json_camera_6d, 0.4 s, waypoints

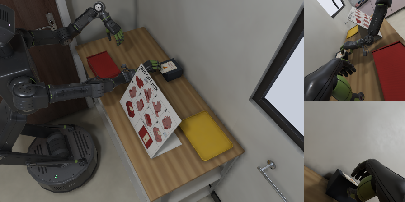R 29 -215 1567, 76 6 65, 50 -69 -52, 30, tips 15 24 125, 21 69 125, 4 70 125, -13 70 122, -27 72 109. L -245 -389 1575, 2 65 76, -77 -48 43, 60, tips 15 -9 124, 21 -84 125, 4 -85 125, -13 -85 121, -28 -87 109. Base. Camera 1188, 3 -61 -79
{"right": {"position": [0.029, -0.215, 1.567], "rotation": [-0.419, -0.718, 0.556, 0.503, -0.693, -0.516], "gripper": 0.030, "thumb": [0.015, 0.024, 0.125], "index": [0.021, 0.069, 0.125], "middle": [0.004, 0.070, 0.125], "ring": [-0.013, 0.070, 0.122], "little": [-0.027, 0.072, 0.109]}, "left": {"position": [-0.245, -0.389, 1.575], "rotation": [-0.640, 0.595, -0.487, -0.768, -0.476, 0.429], "gripper": 0.060, "thumb": [0.015, -0.009, 0.124], "index": [0.021, -0.084, 0.125], "middle": [0.004, -0.085, 0.125], "ring": [-0.013, -0.085, 0.121], "little": [-0.028, -0.087, 0.109]}, "base": [0.000, 0.000, 0.000]}

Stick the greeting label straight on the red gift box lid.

{"right": {"position": [0.041, -0.219, 1.571], "rotation": [-0.419, -0.718, 0.556, 0.503, -0.693, -0.516], "gripper": 0.031, "thumb": [0.015, 0.024, 0.125], "index": [0.021, 0.070, 0.125], "middle": [0.004, 0.070, 0.125], "ring": [-0.013, 0.069, 0.122], "little": [-0.027, 0.073, 0.109]}, "left": {"position": [-0.244, -0.389, 1.576], "rotation": [-0.641, 0.594, -0.487, -0.768, -0.477, 0.428], "gripper": 0.060, "thumb": [0.015, -0.009, 0.124], "index": [0.021, -0.084, 0.125], "middle": [0.004, -0.084, 0.125], "ring": [-0.013, -0.085, 0.121], "little": [-0.027, -0.087, 0.109]}, "base": [0.001, -0.001, -0.001]}
